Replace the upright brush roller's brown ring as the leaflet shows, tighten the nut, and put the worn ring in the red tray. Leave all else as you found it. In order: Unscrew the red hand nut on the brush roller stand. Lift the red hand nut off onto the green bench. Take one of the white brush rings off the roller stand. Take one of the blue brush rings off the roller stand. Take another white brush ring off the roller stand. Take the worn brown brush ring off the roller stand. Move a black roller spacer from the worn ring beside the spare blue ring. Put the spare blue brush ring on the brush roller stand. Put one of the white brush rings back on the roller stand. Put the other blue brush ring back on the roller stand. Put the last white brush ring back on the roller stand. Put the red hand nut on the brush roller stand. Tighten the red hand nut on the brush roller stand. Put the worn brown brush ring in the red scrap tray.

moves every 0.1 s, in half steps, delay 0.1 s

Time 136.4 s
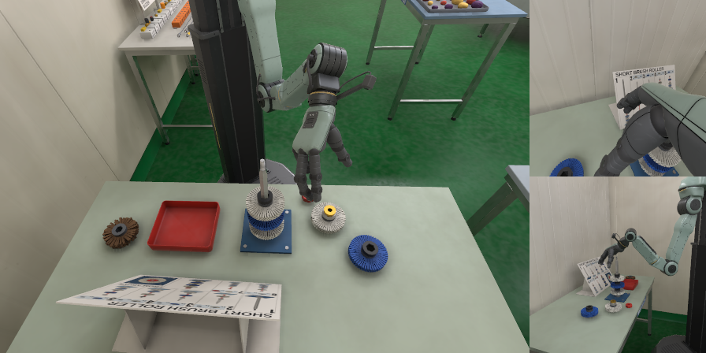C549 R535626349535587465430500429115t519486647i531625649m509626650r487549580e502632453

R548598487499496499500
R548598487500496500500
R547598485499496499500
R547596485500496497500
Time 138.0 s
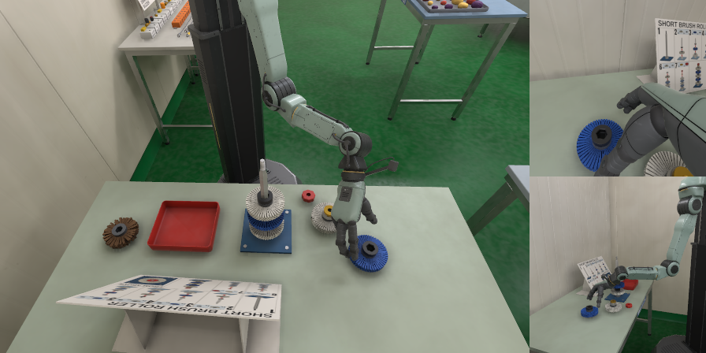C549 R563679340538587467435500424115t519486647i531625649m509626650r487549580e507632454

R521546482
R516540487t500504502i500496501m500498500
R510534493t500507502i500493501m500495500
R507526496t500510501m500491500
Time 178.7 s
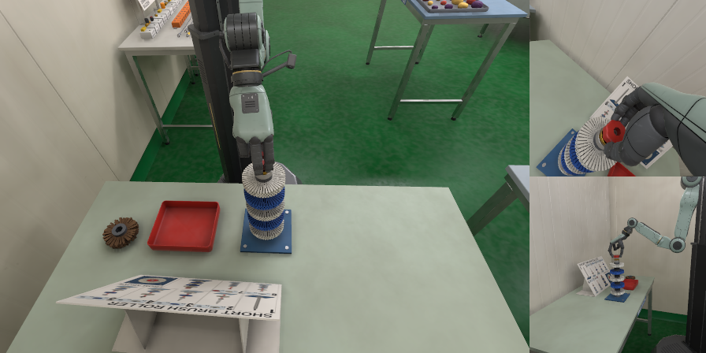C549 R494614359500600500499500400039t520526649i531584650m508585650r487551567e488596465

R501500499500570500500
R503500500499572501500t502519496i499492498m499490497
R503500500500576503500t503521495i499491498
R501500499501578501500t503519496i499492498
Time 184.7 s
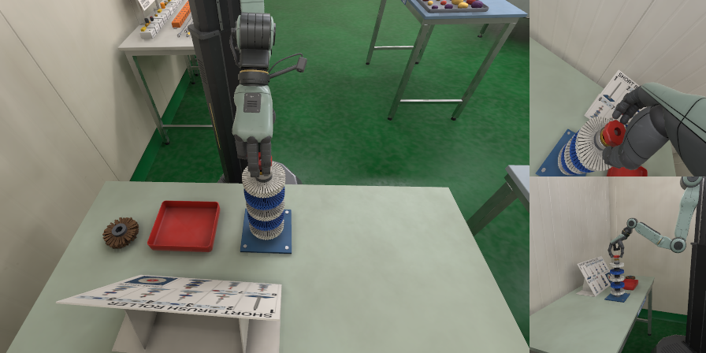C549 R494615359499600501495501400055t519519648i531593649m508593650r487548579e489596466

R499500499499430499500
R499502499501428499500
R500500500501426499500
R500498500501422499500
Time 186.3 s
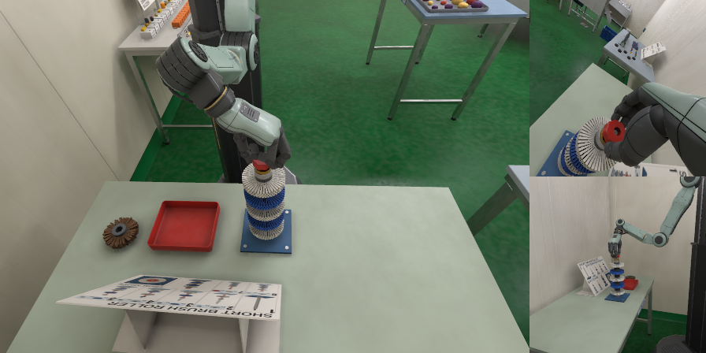C549 R494615359500600500598500479037t520527648i531584649m508583649r487548576e479587438

R501500501499588501500t502525494i499488498m500487496r500500497
R501500501499588501500t502522495i499490498m500489497r500501497
R500502500500584500500t502518496i499493498m500491497r500501497
R500502500500578500500t503515497i499494499m500492498r500501497
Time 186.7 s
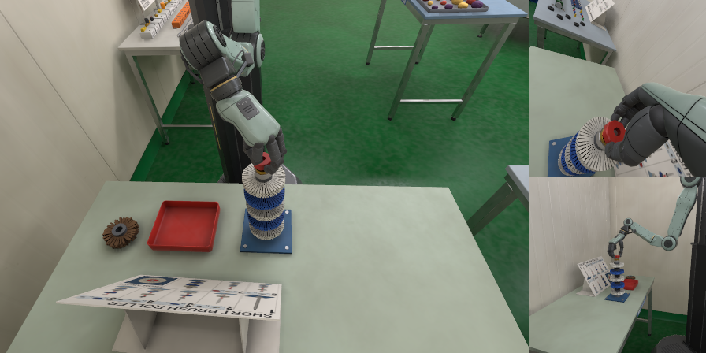C549 R494615359500600501565500424038t518527649i531583650m508584650r487549572e483593453

R500502500499574501500t502512498i499496499m500493498r500501497
R501500501499572501500t502512498
R501502501499570501500r500501498
R500502500499568501500i499495499r500502499
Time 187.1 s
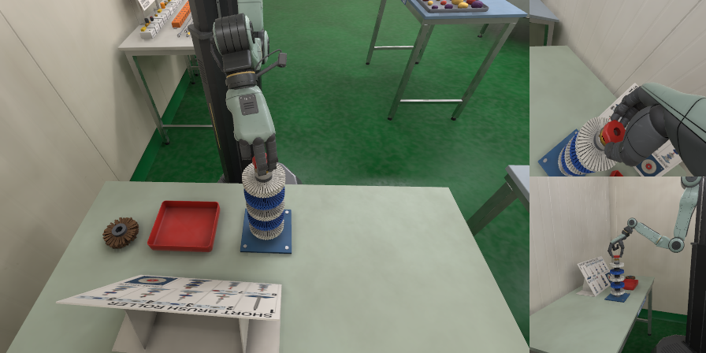C549 R494615359501600500514500401038t519526649i531584650m508584650r487550568e487596464

R500500500501568501500t502514498
R501502501501570501500
R501502499500572503500t502515497i499494498m499492497
R501502499501572501500t502514497i499494499
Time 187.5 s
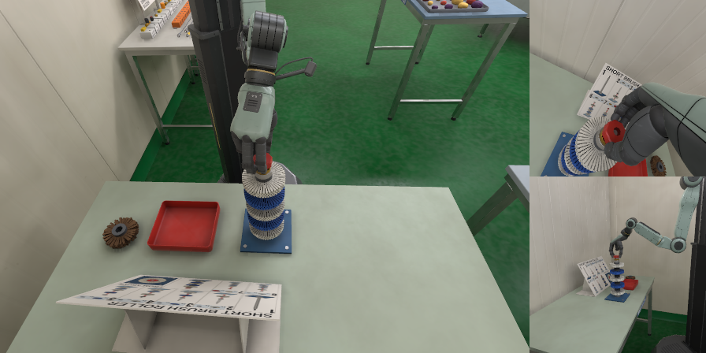C549 R494615359500600500462500408038t519527649i531584650m508584650r487552567e490596465

R500502500500574500500
R500500500501580501500t501507499i499497500m500496499
R501500499501586501500t499500500i500499500m501500500
R501500499501574501500t500499500i500500499
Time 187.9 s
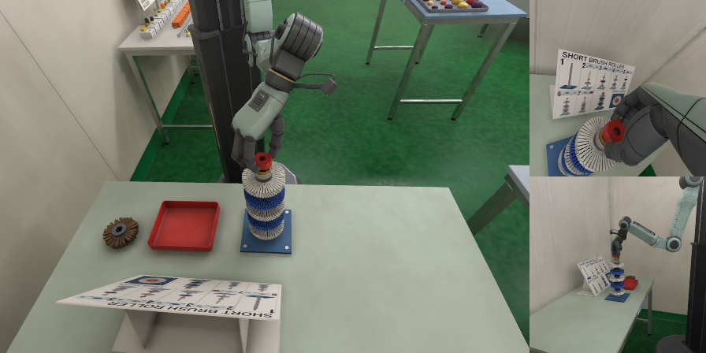C549 R494615359500600499417500445039t519526649i531584650m508584650r487552567e495594456

R500500500501540501500i500501500m500501500
R501500501503498500500t501499500
R501500501503452500500i500502500m500501500
R499500501500422500500t500496500i500505500m500505500r500500501
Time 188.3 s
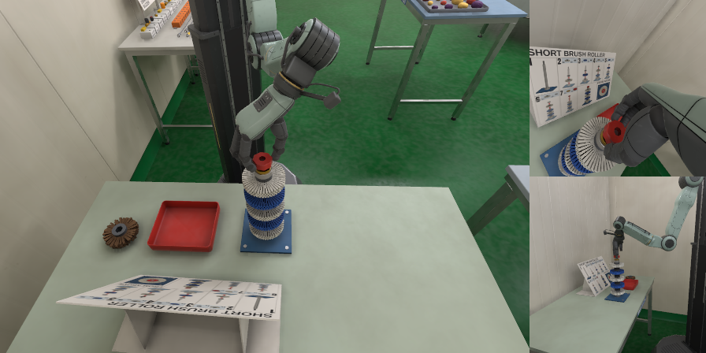C549 R494615358500600500408500460043t519524649i531586650m508586650r487552567e498592449

R499500501500418500500t500494500i500507500m500509500r500498505
R500500500500422500500m500507500r500499506
R500500500499424499500t501498500m500502500r500499506
R500500500499426499500r500499506
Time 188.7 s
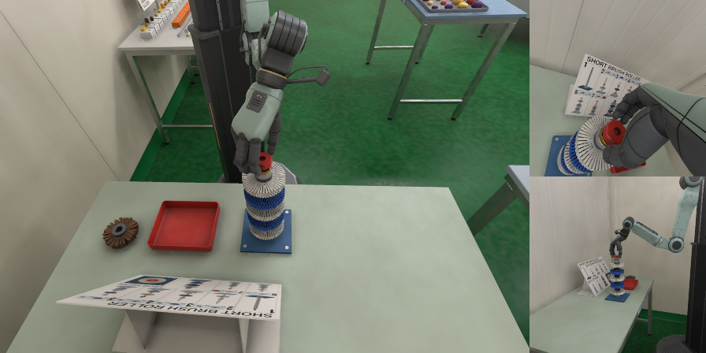C549 R494615359500600501448501414055t519519649i531592650m508594650r487551573e492595461

R500500500499430499500r500498505
R499500501499430499500r500498504
R499500501499432499500
R500500500499432499500
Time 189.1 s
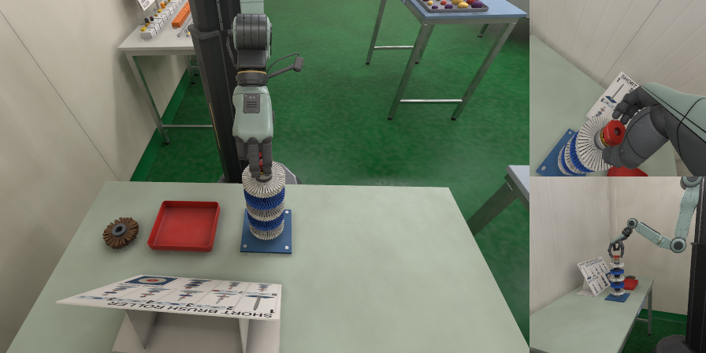C549 R494615359499600500501500400055t520519649i531593650m508593650r487548579e489596466

R499500499500430500500
R499500499501428499500
R500500500501426499500i499500500
R500500500501422499500
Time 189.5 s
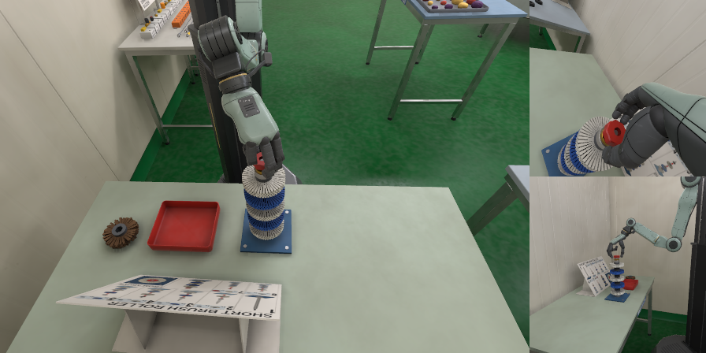C549 R494615359499600500552500415055t520519649i531593650m508593650r487548579e486595460

R499500499501416499500t500501500i500499500m500498500
R499500499501412499500t500505500i500495500m500495500
R499498499501410499500t500508500i500492500m500494500
R500498500501434499500t500505500i500495500m500494500
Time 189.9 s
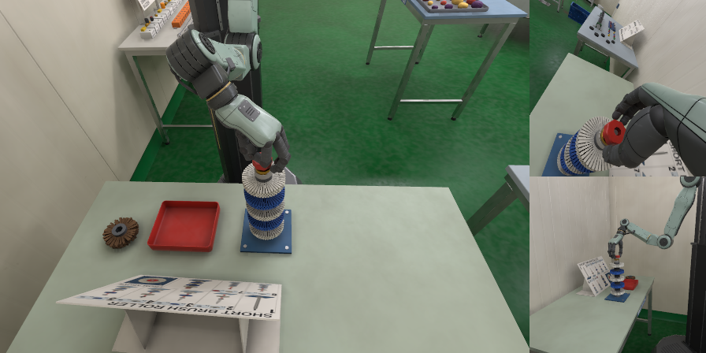C549 R494615359499600499593500464049t520522649i531589650m508590650r487548579e481591445

Rt500504500i500495500m500494500
Rt500502499i500499500m500499499
Rt501517496i499492498m500493497r500500498
Rt503531491i498486496m500488495r500500496
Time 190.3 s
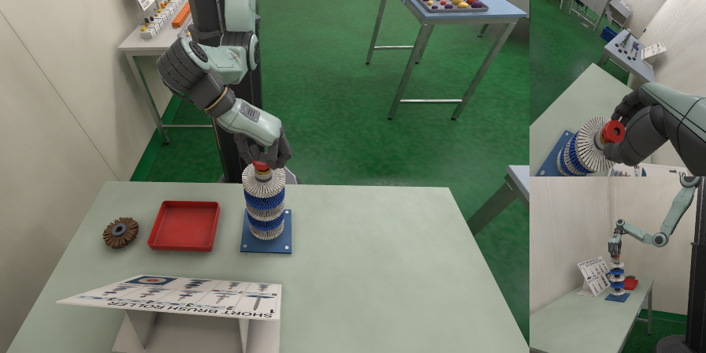C549 R494615359500600500599500484041t519525649i531586650m508585650r487548579e479587438

Rt504533490i498484496m500486495
R501498499500510500500m499485496r500500496
R503498500500546500500t503530492m499486496r500500497
R503498500500580500500t503528492i498486497m500487496r500500497
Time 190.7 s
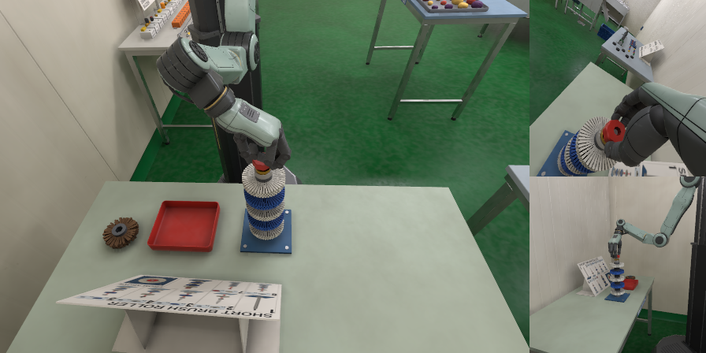C549 R494615358500600500597500476037t520527648i531584649m508583649r487548574e479588438

R501498501500590500500t502526493i499487497m500489496r500501497
R501500501499588501500t502522495i499490498m500492497r500501497
R500500500499582501500t502520496i499491498m500492498r500501497
R500500500500576500500t502518496i499492498m500493498r500501497
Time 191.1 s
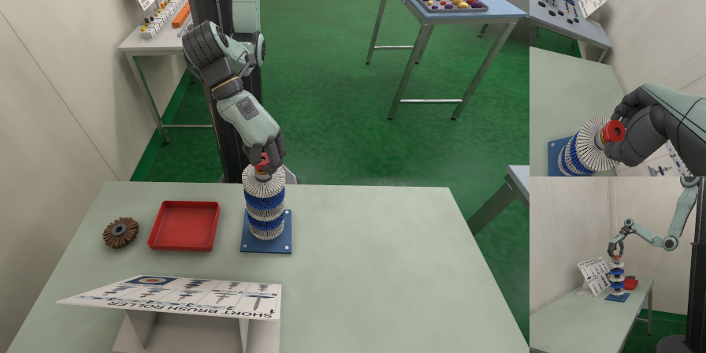C549 R494615359500600501561500421038t519527648i531584650m508584649r487549570e483593454

R500500500499574501500t502517496
R500500500499570501500m500493498r500502499
R501500499499568501500r499502499
R501500499499568501500t502519496i498491498m500492498
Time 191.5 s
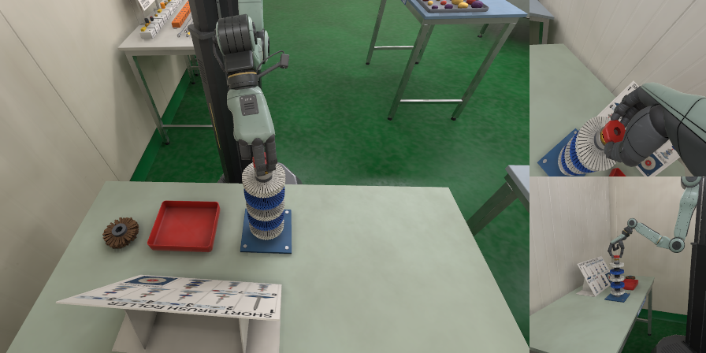C549 R494615359500600500510500401038t519527648i531584650m508584649r487551568e487596464

R500500500500570500500t502520495
R500500500500570500500
R501500499501570501500i499490498
R501500499501574501500t503520495m500491497
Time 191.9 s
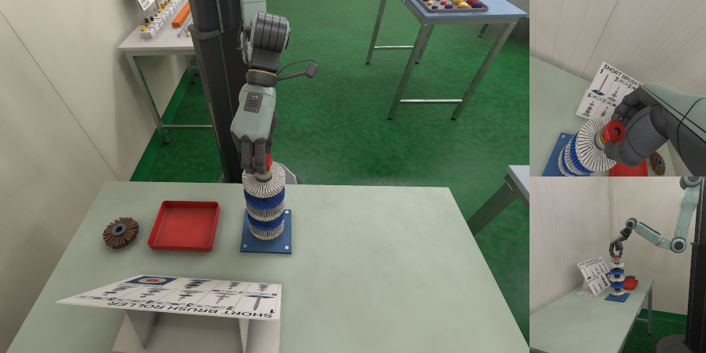C549 R494615359501600500458500409038t519527648i531584650m508584650r486552567e490596465

R500500500501576501500t502518496i499491498m500492497
R501500499501580501500t501507499i499497499m500497499
R501500499501586501500t499500500i499500500m500501500
R501498499501564501500t500499500i500501500
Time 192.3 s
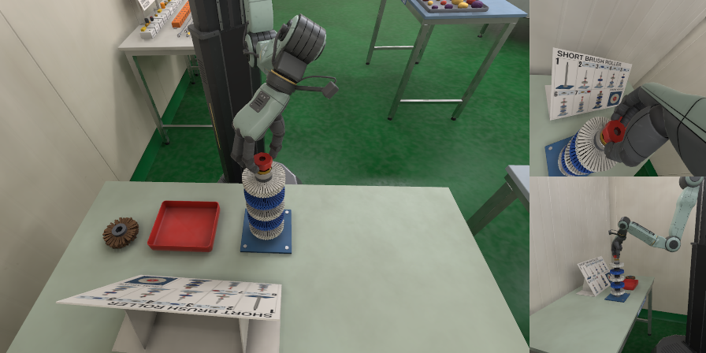C549 R494615359500600499414500449039t519526648i531585650m508584649r486552567e495594455

R500498500503528500500i500501500m500501500
R499500501503482500500t501500500i500501500
R499500501501438499500t501498500i500502500m500502500
R500500503500418500500t501495500i500506500m500507500r500499502
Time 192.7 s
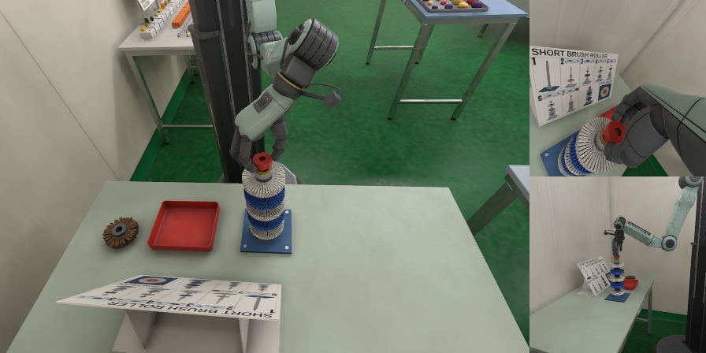C549 R494615358500600500410500456043t519524649i531586650m508586650r486552567e497592450

R500500503500418500500t500493500i500506500m500508500r501497507
R500500500500422500500t500496500m500505500r501497508
R500500500499426499500t500499500m500501500r500498508
R500500500499428499500r500499505
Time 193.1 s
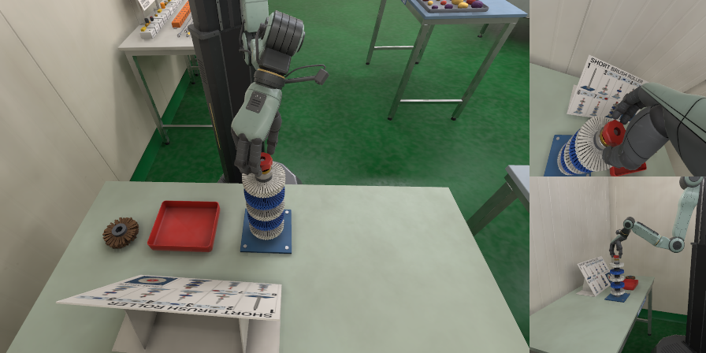C549 R494615359499600501452501412055t519519649i531592650m508594650r487549575e492595462

R500500500499428499500r500500503
R499500501499430499500r500500502
R500500500499432499500
R500500500499432499500
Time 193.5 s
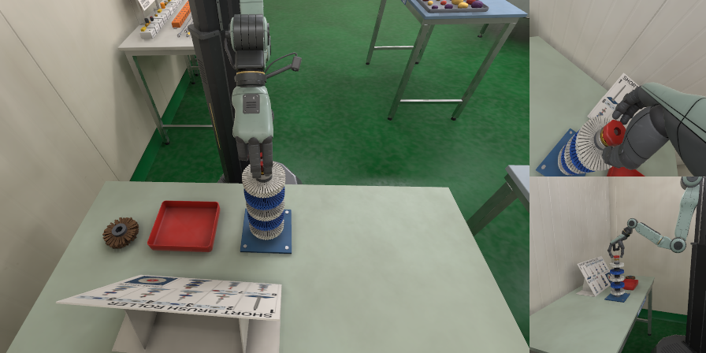C549 R494615359499600500504500400055t519519649i531593650m508593650r486548579e488596466

R500500500500430500500
R500500500501428499500
R499500499500424497500
R499500499500418497500
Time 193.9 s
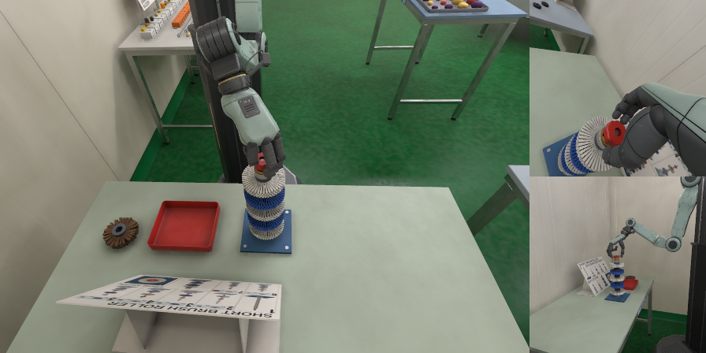C549 R494615359499600500555500417055t519519649i531593650m508593650r486548580e485595459

R499498499501414499500t500502500i500498500m500498500
R499498499500410500500t500506500i500495500m500495500
R500498500501414499500t500509500i500492500m500492500
R500498500501446499500t500504500i500495500m500495500
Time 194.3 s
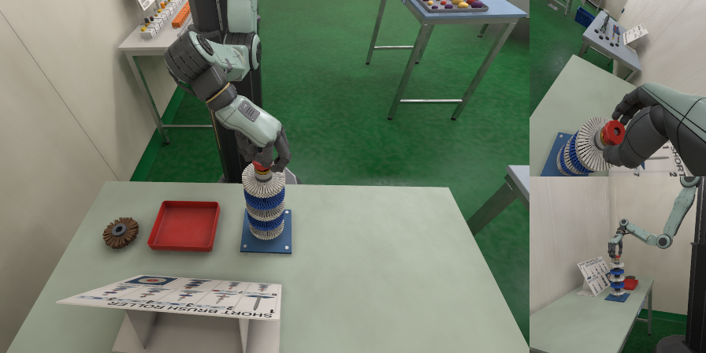C549 R494615359500600499595500468048t519523649i531589650m508590650r486548580e481590444

R500498500501480499500t500498500i500495500m500495500
Rt500505499i499497499m500498499
Rt502521495i499490498m500492497r500501497
R500500500501508501500t503535490i498484496m500486495r500500496
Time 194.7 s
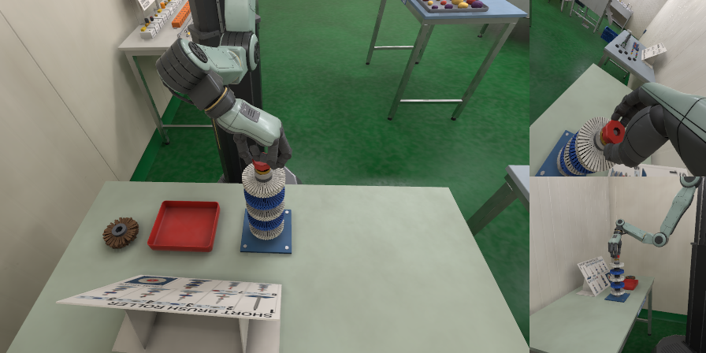C549 R494615359500600500599500484040t519525648i531585650m508584649r486548579e479587437

R500500500500540500500t504536489i498482496m499485495
R501500501500576500500m499484495r500500497
R501500501499588501500t503532491i498483496m499486496r500500497
R501500501499588501500t503529492i498484496m500487496r500500497
